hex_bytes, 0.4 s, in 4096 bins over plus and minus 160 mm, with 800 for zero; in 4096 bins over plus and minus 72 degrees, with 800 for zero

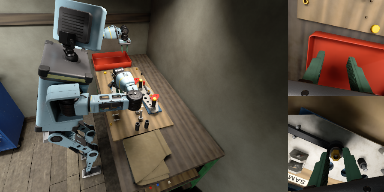R -131 815 911, 0 100 0, -88 0 47, 25. L -141 700 1455, 0 100 0, -94 0 -33, 40. Base. Camera 903, 6 67 74, 100 -9 0

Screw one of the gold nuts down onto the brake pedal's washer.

7FF8058017FF800728FFF800800800800800800A20800800800
